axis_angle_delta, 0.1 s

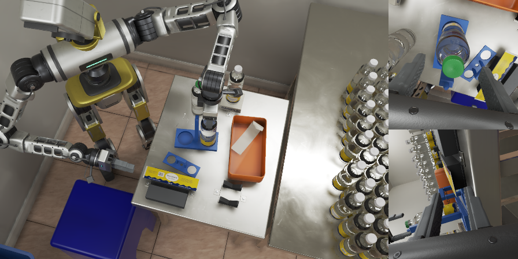R 399 -49 38, 66 73 -18, -12 -13 -98, 30. L 429 273 237, 1 0 -100, 82 -57 1, 74. Base. Camera 932 -62 1393, -38 20 -90, 47 88 0

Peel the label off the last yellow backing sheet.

right position: 0.4 0.6 -0.1; gripper: 1.2
left position: -0.2 -1.2 4.0; rotation: -0.42 -0.31 -0.85 10.0; gripper: 6.0
